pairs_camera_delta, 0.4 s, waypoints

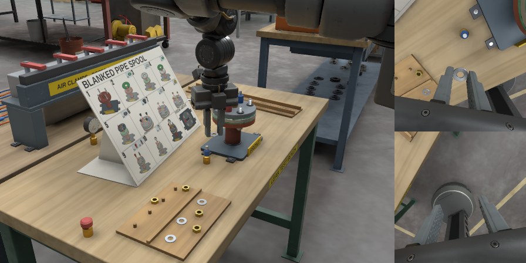R 553 -297 1157, 0 90 43, 94 -15 32, 57. L 43 -2 984, 0 91 42, 96 -12 24, 22. Base. Camera 541, 0 -91 -42

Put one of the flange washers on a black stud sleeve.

R: position x=+0 y=+0 z=+1 | L: position x=+58 y=-76 z=+52 rotation rx=-0.1 ry=-6.1 rz=-2.9 grip=-4 | base forward=+0 left=+0 turn_left=+0.0
